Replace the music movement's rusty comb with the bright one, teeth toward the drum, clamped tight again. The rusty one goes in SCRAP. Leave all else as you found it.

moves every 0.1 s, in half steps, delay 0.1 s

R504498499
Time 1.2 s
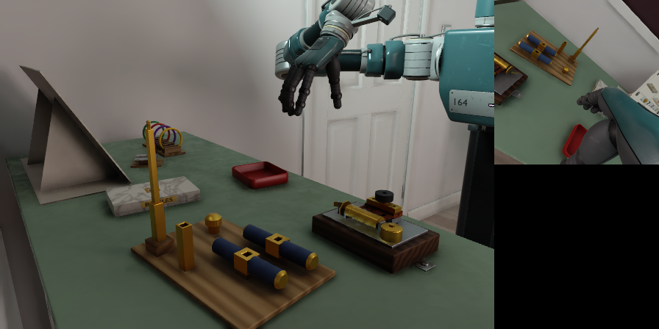C518 R535535446500600500418500443096t515488623i521606624m504606625r487607622l472604602e534515535

Rm500498500
Ri498500500m500481499r500489501l500498501
R502500500i496500500m500456485r500458494l502476507
Ri495500500m502444462r502436467l506446496
Rm502457456r503447447l507438468
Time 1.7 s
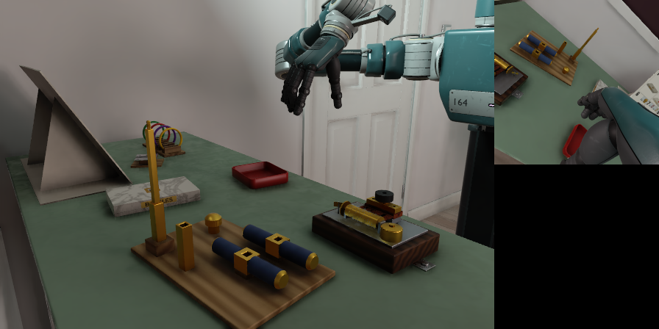C518 R535535446500600500418500443087t515488623i518605624m504574618r487579621l473591608e534515535

Ri498500500m502480467r502475452l504460454
Rm501495486
Rm500499493l501500485
Rm500500495r500500498l501500497
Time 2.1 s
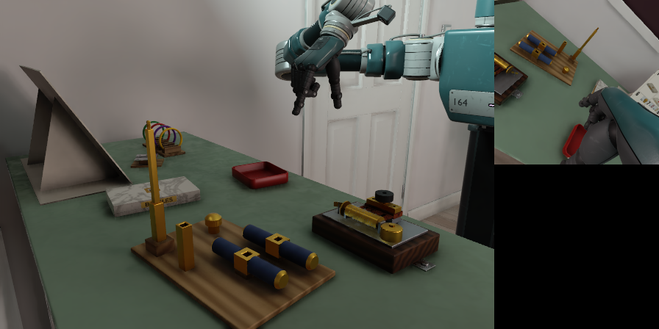C518 R535535446500600500418500443071t515488623i516605624m506543579r490540568l478539564e534515535

R504494499l501500498
R504480499e500482502
R502462498l500500498e500464502
R502448498l500500498e501450504
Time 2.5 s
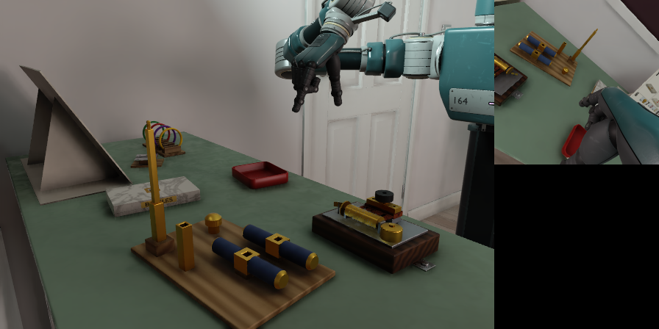C518 R535532446500600500418500443072t515488623i516605624m506543574r490540567l479539562e534514535

R504446501e500454502
R504450501e500456502
R502460498e499460504
R502478498e501472506
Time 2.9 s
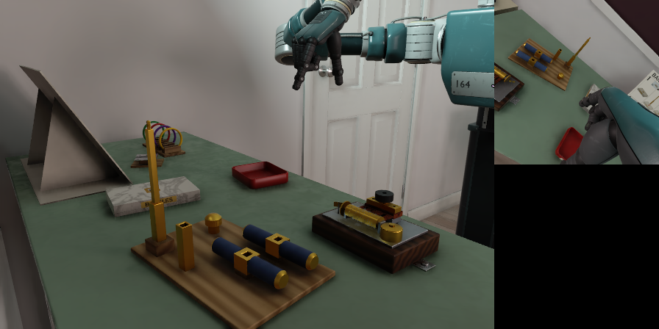C518 R536522446500600500418500443072t515488623i516605624m506543574r490540567l478539560e534504534

hold
hold
hold
hold
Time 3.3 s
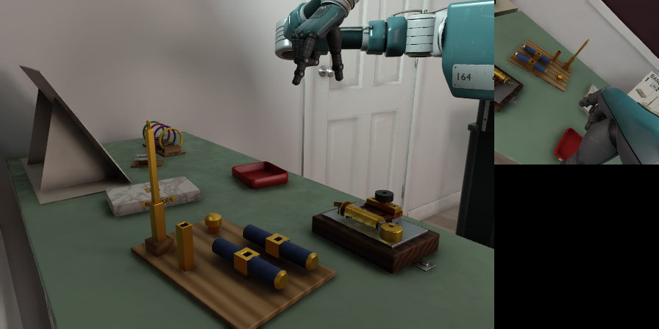C518 R535521446500600500418500443072t515488623i516605624m506543574r490540567l478539560e534500535

hold
B504502500
B512508500
B524515500
B535522500
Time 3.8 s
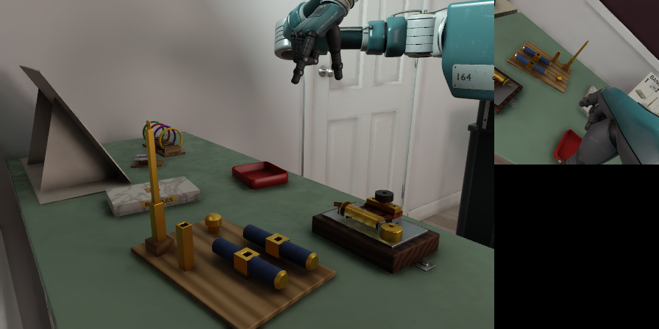C518 R534520444500600500418500443072t515488623i516605624m506543574r490540567l478539560e533500533

B544527500
B548530500
B550531500
B548530500
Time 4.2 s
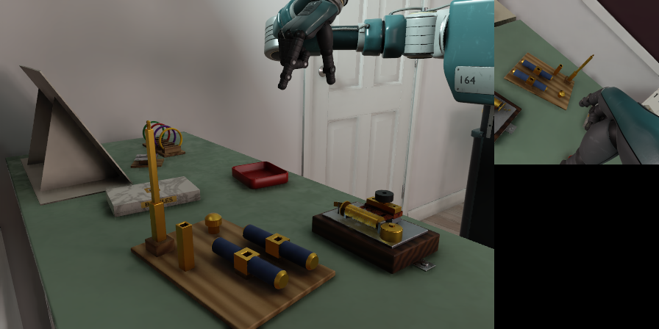C518 R526521423500600500418500443072t515488623i516605624m506543574r490540567l478539560e526500515

B544527500
B537522500
B527517500
B516510500
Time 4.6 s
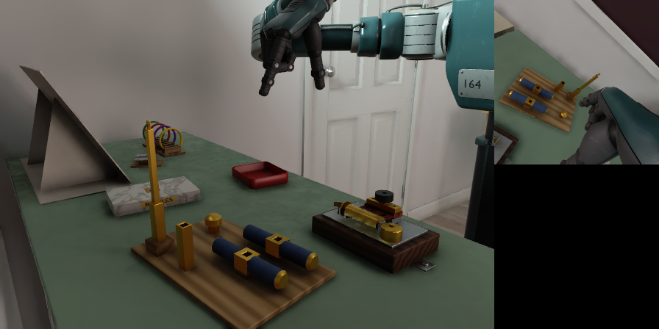C518 R517521405500600500418500443072t515488623i516605624m506543574r490540567l478539560e517500496

R506498503
hold
hold
hold
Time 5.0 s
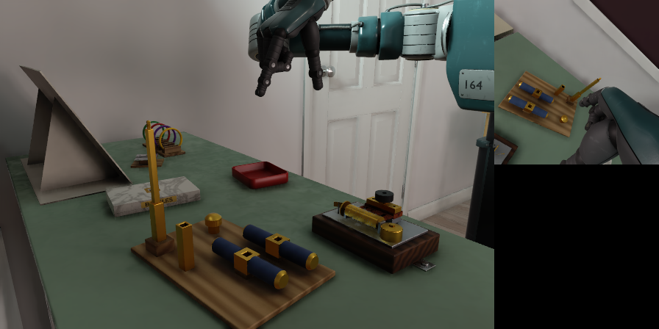C518 R516520403500600500418500443072t515488623i516605624m506543574r490540567l478539560e515500492

hold
hold
hold
hold
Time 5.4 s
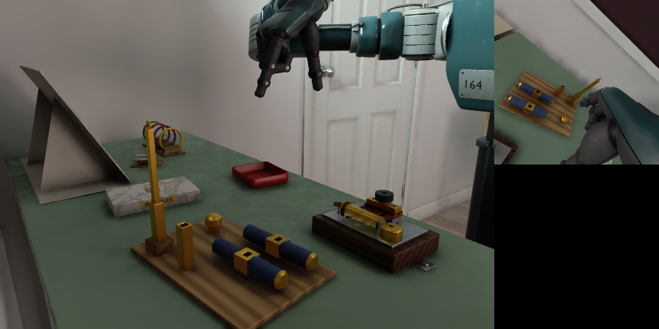C518 R516521403500600500418500443072t515488623i516605624m506543574r490540567l478539560e515500491

hold
R503500496
R502498490496502501500
R499498482489504502500e499502504
R496496473483504503500e501498506
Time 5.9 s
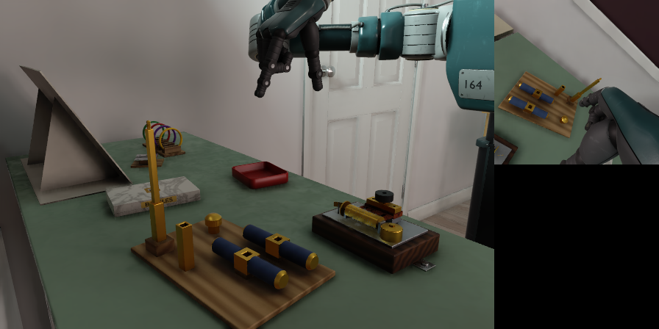C518 R516521402500600499417499443072t515488623i516605624m506543574r490540567l478539560e515501491

R494496465477504504500e501496506
R491494454471506505500e501496506
R493490446465506506500e500496510
R496486440459504505500e502490511
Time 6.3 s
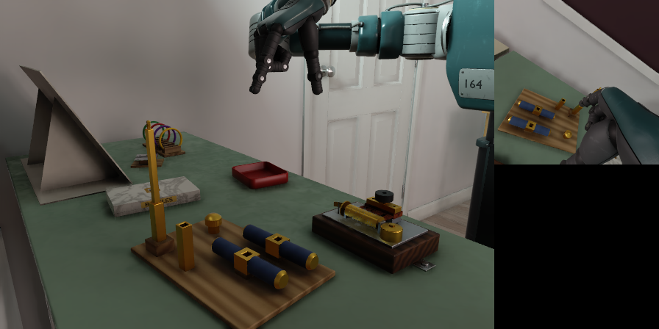C518 R514520394497599484416489447072t515488623i516605624m506543574r490540567l478539560e515500491

R500482437455500505500e502490512
R508480437453496504500e503492509
R517478436451490502500e501494508
R529480436450484498500e503492509
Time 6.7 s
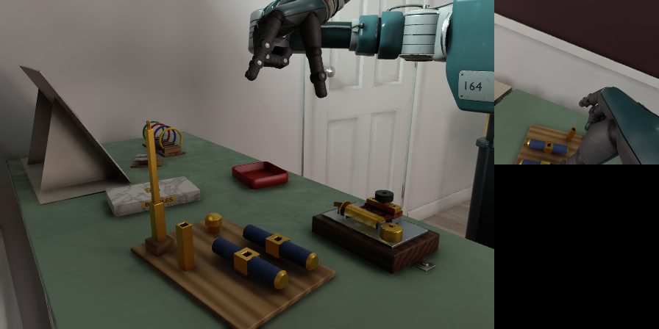C518 R514516381494589455416471454072t515488623i516605624m506543574r490540567l478539560e515497492

R541464436451472502500e501486506
R557450434454462511500e500484498
R573434437458452519500e500476490
R592446446464444520500e500478488
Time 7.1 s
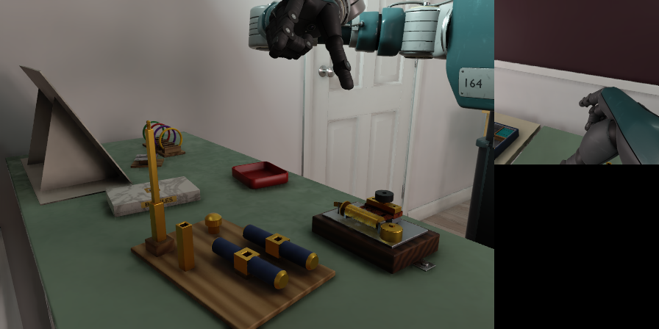C518 R522508366504570428426454452072t515488623i516605624m506543574r490540567l478539560e515494492

R603458462472440522500e500476490
R613480480482436521500e502474488
R614500495492434523500e502472488
R606516509501434533500e504470490
